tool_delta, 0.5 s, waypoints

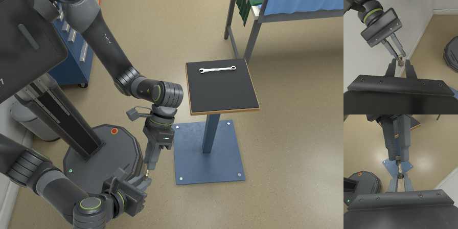R -117 667 174, 42 71 56, 86 -11 -50, 16. L -98 629 216, -30 69 -66, -43 52 74, 25. Camera 824, -5 86 51, 100 5 0

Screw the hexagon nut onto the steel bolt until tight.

R500500500500500500485 L500500499500500369500
